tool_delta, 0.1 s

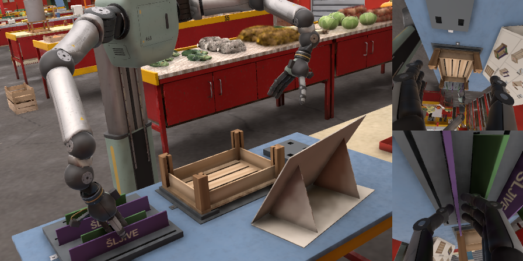R -289 677 1085, 27 93 27, -54 -9 84, 13, tips 0 -16 145, 23 15 146, 0 15 147, -23 14 146. L 307 469 1603, -43 86 -28, 56 1 -83, 126, tips 0 76 145, 23 -74 147, 0 -74 147, -23 -74 147. Base. Camera 722, -3 34 94, 100 10 0

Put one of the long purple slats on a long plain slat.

R500500500500500500492t500505500i500496501m500495500r500496501 L500500500t500500500m500500500r500500500 B500500500
